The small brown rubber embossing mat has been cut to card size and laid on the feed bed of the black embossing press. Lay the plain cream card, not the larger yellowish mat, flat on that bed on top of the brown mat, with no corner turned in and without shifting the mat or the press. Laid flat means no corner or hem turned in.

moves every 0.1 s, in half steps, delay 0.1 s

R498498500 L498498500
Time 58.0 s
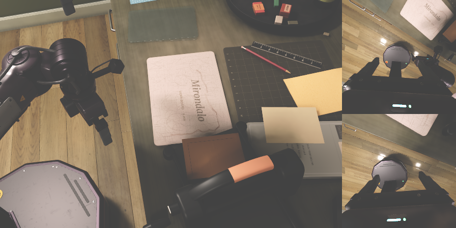C556 R449670360500600500559500420110e404614289 L438610399500600500559500420110e387487426

R506498498498498496500
R518498496496496492500
R536496491492496488500
R550494489488492484500e560494485
R564490489484490478500e572488482
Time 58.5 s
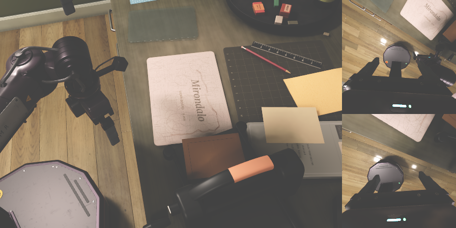C556 R457669358509599494562490422110e413613286 L438609399500600500559500420110e387487426

R572486490483488474500e578484486
R578484494481488472500e580480492 L496500500
R578482496481488472500e580478496
R578478500481488474500e580474504
R578476504481488474500
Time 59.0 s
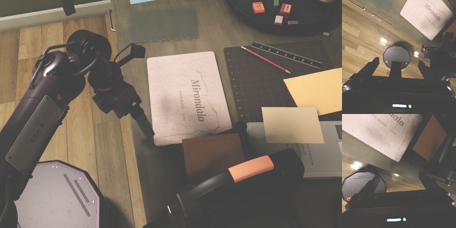C556 R478665357534592479564461434110e435607284 L438610399500600500559500420110e387487426

R578474506481488472500
R578472510481486472500
R578468514481486474500
R576466518481488474500
R576464520481488472500
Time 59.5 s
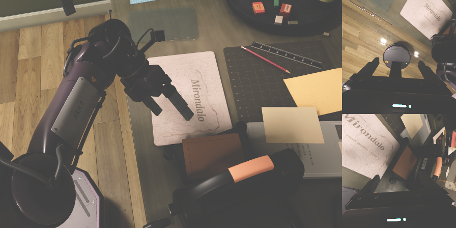C556 R501658360559575469558434451110e456597291 L438610399500600500559500420110e387487426

R577462524481488472500
R577458528481488472500
R575456532481486474500
R575456534481486474500
R575454538481488472500
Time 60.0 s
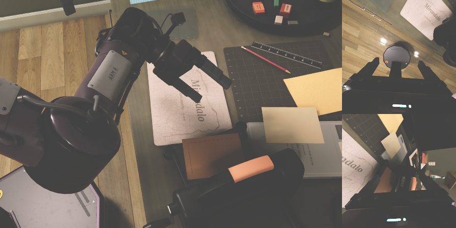C556 R525646368581548466541412474110e469585303 L438610399500600500559500420110e387487426

R575450542481488472500
R573448544483488474500
R565452543483488476500
R555456541486490480500
R541466531490492484500
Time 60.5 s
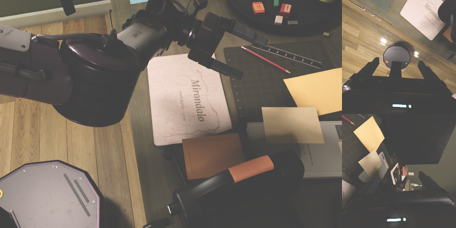C556 R542634379592525469523403490110e475576319 L438610399500600500559500420110e387487426

R526476521494494490500
R514486512496496494500
hold
hold
hold
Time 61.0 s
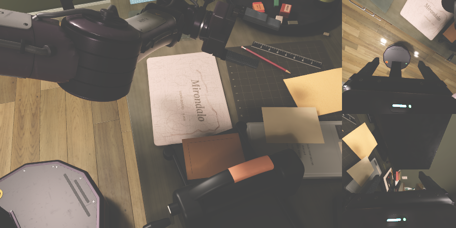C556 R547631382594519471518402494110e475574323 L438610399500600500559500420110e387487426

hold
hold
R492496500
hold
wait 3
R498504500e496512506 L498506500e502510500
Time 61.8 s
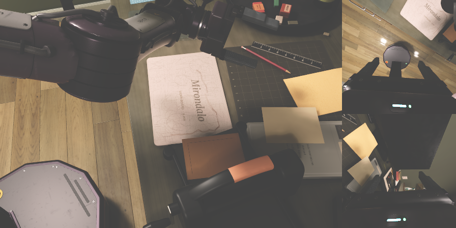C556 R546631382594519471518402494110e475574323 L438610399500600500559500420110e387487426

R496516500e496524506 L496518500e502522500
R496530500e496536506 L496532500e502536502
R498540500e496544508 L498542500e506544502
R498548500e494548510 L498548500e508548500
R496546500e494546510 L496546500e506546500
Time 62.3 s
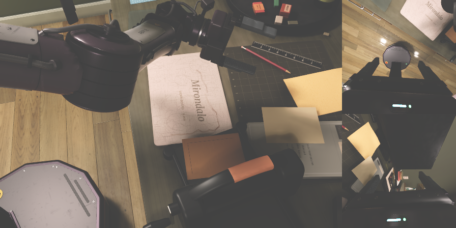C556 R546641382594519471518402494110e474584324 L438619399500600500559500420110e388496426

R496540500e496544506 L496540500e504544502
R496536500e498542506 L496538500e502542502
R498532500e498542504 L498534500e500540500
R498532500e498542504 L498536500e500542500
R498538500e498544504 L498540500e502544502
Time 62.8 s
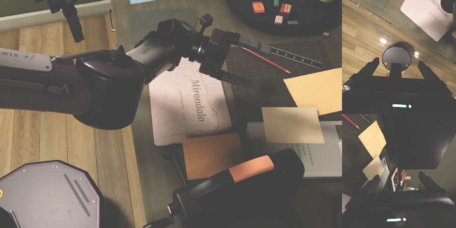C556 R546651382594519471518402494110e474595324 L438629399500600500559500420110e388507426

R498540500e498546506 L498542500e502546502
R496540500e496546504 L498542502e502544500
R496538500e498544504 L496538502e502542500
R496536498e498542504 L496536500e500542502
R498528500e500540502 L496530500e498540502
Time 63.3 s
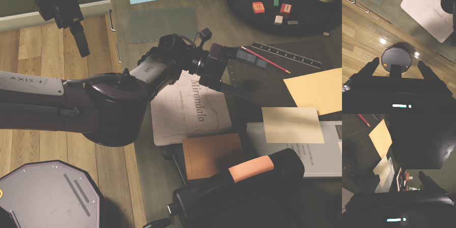C556 R546663382594519471518402494110e474606324 L438641399500600500559500420110e388519426

R498516500e502530500 L498520500e496528500
hold
hold
hold
hold
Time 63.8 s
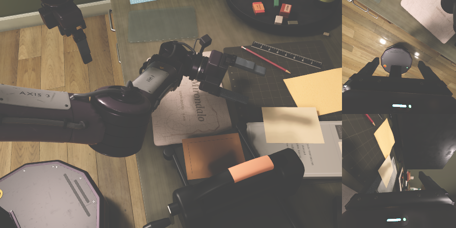C556 R546666382594519471518402494110e475609323 L438644399500600500559500420110e387522426

L496500500
R500502500
R508512498
R518522498
R526528495
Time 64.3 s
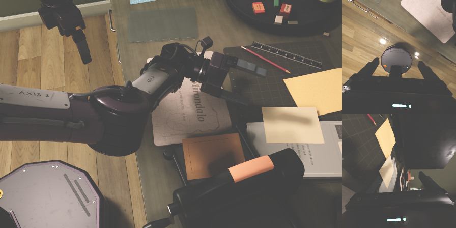C556 R549669382594519470518402494110e474611325 L438644399500600500559500420110e387522426

R526526495
R524518493
R520506494500500500500
R518500494
R520502492
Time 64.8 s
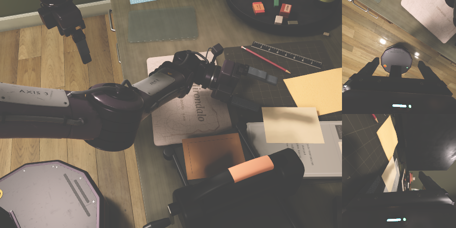C556 R555673381594519470518402494110e471614328 L437644399500600500559500420110e387522426

R518500492
R516500492
hold
hold
R502500496500500498460
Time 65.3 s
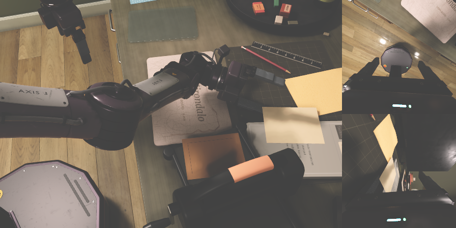C556 R558673380593520470519402494110e471614328 L437644399500600500559500420110e387522426

R502500496500500498460
R500500496500500498460
hold
R500500498
R498496502500500500460
R496494500500500500460
R494494500500500500460 L496498500
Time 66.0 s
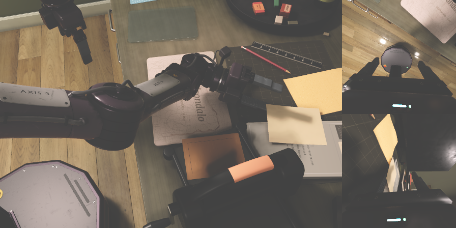C556 R559674379593519470519402494058e471614328 L438645399500600500559500420110e387522426

R496496500500500500460
R498498500500500500464
hold
hold
R496496500
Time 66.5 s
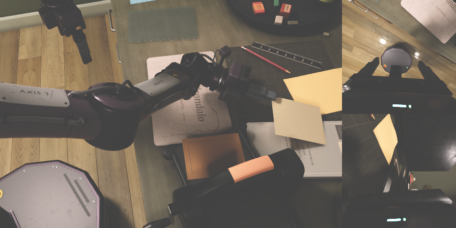C556 R559674379593520470519402494002e471614328 L438644399500600500559500420110e387522426

R492486500
R490472502
R478460503500498498500
R460452497500496498500
R442450489500494500500
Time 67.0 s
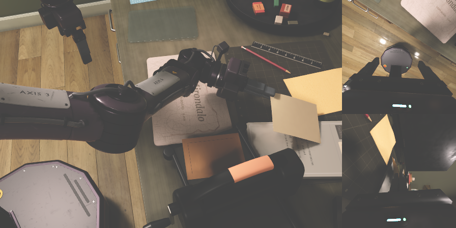C556 R555668380594519471518402494002e475609322 L438645399500600500559500420110e387522426

R426454480500492500500
R417462474500490498500
R413470470500490498500
R413476466498490498500
R411482464500490500500
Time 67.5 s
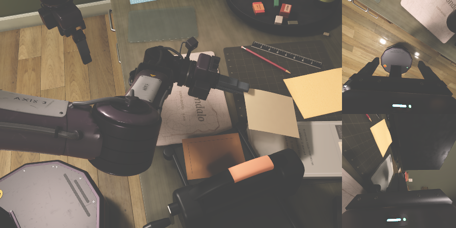C556 R535658373596519480519402496002e481596308 L438644399500600500559500420110e387522426

R413486460500490500500
R415490458500490498500
R417494454500490498500e504470482
R419500452500490500500e499486474
R431504454500492500500e497498474
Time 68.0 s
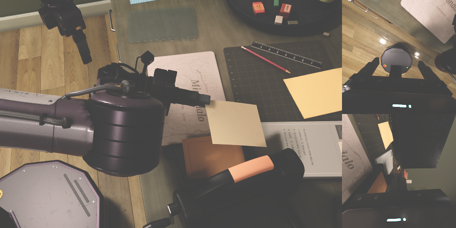C556 R512655362598519490519402498002e482586302 L438645399500600500559500420110e387522426

R447508457500494498500e498502480
R467512463500496498500e496506480
R485512472e498502488
R496508482e498502490
R498502494498500500500
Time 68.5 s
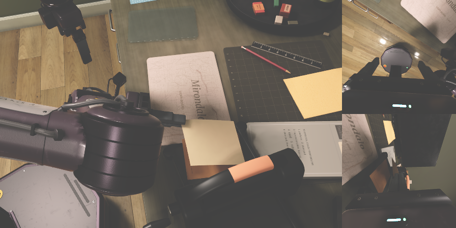C556 R502658352598518495518402499002e482587298 L438645399500600500559500420110e387522426

hold
hold
R498512502
R498528504e498522510
R498540504500498502500e496532510
